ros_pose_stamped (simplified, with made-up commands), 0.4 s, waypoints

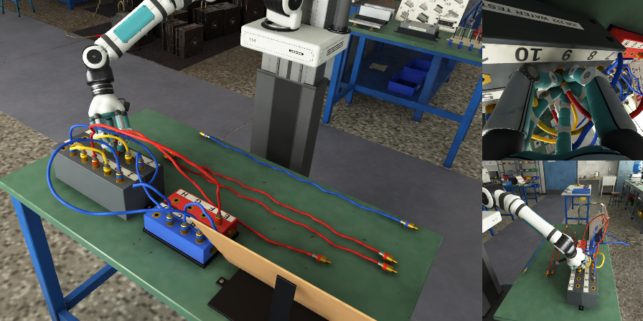R 813 -79 138, 27 49 -82, 51 65 56, 11, tips 0 -15 142, 16 -8 147, 11 9 145, -2 11 145, -10 2 145. Base. Camera 1442 744 798, -70 -44 -57, -57 82 6
pose: {position: {x: 0.8133, y: -0.0788, z: 0.1376}, orientation: {x: 0.300, y: 0.907, z: 0.291, w: 0.055}}
gripper: {position: 0.0106}
thumb: {thumb_x: 0.0000, thumb_y: -0.0148, thumb_z: 0.1421}
index: {index_x: 0.0156, index_y: -0.0077, index_z: 0.1473}
middle: {middle_x: 0.0110, middle_y: 0.0091, middle_z: 0.1449}
ring: {ring_x: -0.0023, ring_y: 0.0105, ring_z: 0.1450}
little: {little_x: -0.0098, little_y: 0.0023, little_z: 0.1450}
base: {forward: 0.0000, left: 0.0000, turn_left: 0.000}

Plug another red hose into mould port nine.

pose: {position: {x: 0.8112, y: -0.0779, z: 0.1342}, orientation: {x: 0.306, y: 0.903, z: 0.298, w: 0.050}}
gripper: {position: 0.0203}
thumb: {thumb_x: 0.0000, thumb_y: 0.0039, thumb_z: 0.1288}
index: {index_x: -0.0240, index_y: 0.0081, index_z: 0.1125}
middle: {middle_x: -0.0136, middle_y: -0.0187, middle_z: 0.1142}
ring: {ring_x: 0.0154, ring_y: -0.0212, ring_z: 0.1126}
little: {little_x: 0.0268, little_y: 0.0071, little_z: 0.1117}
